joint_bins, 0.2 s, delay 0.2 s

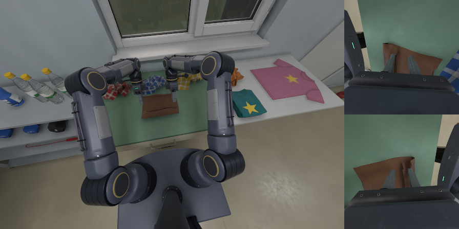R joints -7 59 8 65 -18 89 -66, 495 -106 822, -48 0 -88, -88 0 48, 34. L joints -8 62 5 59 -16 92 -69, 513 105 823, -48 0 -88, 88 0 -48, 34. Torso joints 435. Base. Head -10 60. Camera 39 -12 1432, 49 -9 -87, -18 -98 0

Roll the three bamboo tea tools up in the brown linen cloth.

127 122 127 133 122 109 129 79 125 121 126 136 122 108 131 80 128 128 128 128 128 128
